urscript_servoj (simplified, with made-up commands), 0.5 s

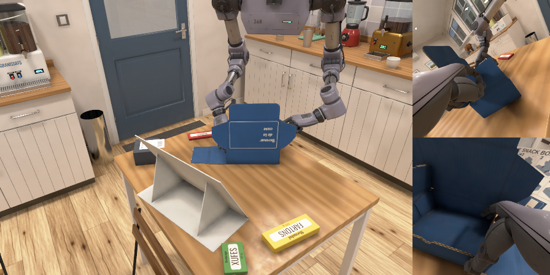R joints -33 -7 112 31 -49 -21, 254 -132 66, -7 42 -91, 99 16 0, 96, tips 15 -10 122, 26 109 121, 5 115 120, -17 118 116, -40 105 101. L joints -30 9 117 67 -73 -83, 226 124 116, 9 -37 -93, -22 90 -38, 0, tips 33 -78 94, 26 -110 121, 5 -40 64, -11 -37 58, -27 -36 54. Torso joints 643. Base. Camera 1444 123 810, -82 -27 -51, -29 96 -4
right: servoj([-0.5787, -0.1146, 1.9536, 0.5461, -0.8585, -0.3607])
right: rq_move(0)
right: set_thumb([0.015, -0.010, 0.122])
right: set_index([0.026, 0.109, 0.121])
right: set_middle([0.005, 0.115, 0.120])
right: set_ring([-0.017, 0.118, 0.116])
right: set_little([-0.040, 0.105, 0.101])
left: servoj([-0.5310, 0.1650, 2.0505, 1.1684, -1.2736, -1.4558])
left: rq_move(255)
left: set_thumb([0.033, -0.078, 0.094])
left: set_index([0.026, -0.110, 0.121])
left: set_middle([0.005, -0.040, 0.064])
left: set_ring([-0.011, -0.037, 0.058])
left: set_little([-0.027, -0.036, 0.054])
set_torso([0.643])
set_base([0.000, 0.000, 0.0000])

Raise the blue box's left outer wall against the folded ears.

right: servoj([-0.5738, -0.1097, 1.9457, 0.5516, -0.8754, -0.3555])
right: set_thumb([0.015, -0.022, 0.118])
right: set_index([0.027, 0.115, 0.119])
right: set_middle([0.005, 0.116, 0.120])
right: set_ring([-0.017, 0.114, 0.116])
right: set_little([-0.041, 0.109, 0.098])
left: servoj([-0.5319, 0.1628, 2.0521, 1.1636, -1.2739, -1.4536])
left: rq_move(185)
left: set_thumb([0.024, -0.017, 0.127])
left: set_index([0.025, -0.104, 0.124])
left: set_middle([0.005, -0.063, 0.115])
left: set_ring([-0.011, -0.041, 0.097])
left: set_little([-0.026, -0.034, 0.079])
